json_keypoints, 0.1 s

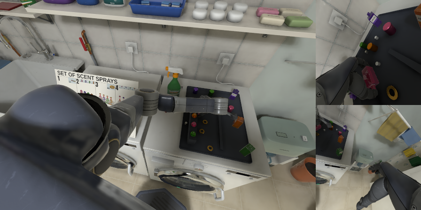R 344 -342 255, 0 0 -100, 100 0 0, 96, tips 15 -12 123, 21 106 124, 4 106 125, -13 107 122, -28 104 102. L 615 148 25, -8 30 -95, -96 -27 0, 68, tips 16 -6 124, 24 -89 126, 7 -89 125, -10 -40 60, -21 -40 54. Base. Head 39 52. Camera 92 46 677, 48 39 -79, 63 -78 0
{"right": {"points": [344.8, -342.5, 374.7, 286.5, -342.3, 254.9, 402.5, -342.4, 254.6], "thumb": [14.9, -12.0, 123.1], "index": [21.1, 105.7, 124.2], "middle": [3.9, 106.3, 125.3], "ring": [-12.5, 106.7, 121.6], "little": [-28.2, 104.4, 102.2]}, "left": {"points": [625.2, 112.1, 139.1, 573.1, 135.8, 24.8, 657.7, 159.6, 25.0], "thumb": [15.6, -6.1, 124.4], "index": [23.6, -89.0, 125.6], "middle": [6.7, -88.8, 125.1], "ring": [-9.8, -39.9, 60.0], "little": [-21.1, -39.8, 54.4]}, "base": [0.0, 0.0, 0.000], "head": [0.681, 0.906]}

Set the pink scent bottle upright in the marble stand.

{"right": {"points": [344.5, -342.4, 374.7, 286.3, -342.3, 254.8, 402.3, -342.4, 254.7]}, "left": {"points": [626.2, 106.6, 146.9, 581.2, 132.4, 32.7, 651.5, 152.1, 32.8], "thumb": [16.4, -29.9, 122.3], "index": [22.7, -76.3, 125.6], "middle": [6.5, -75.1, 123.1], "ring": [-9.8, -40.9, 57.5], "little": [-20.9, -39.8, 52.7]}, "base": [-0.1, 0.1, 0.000]}
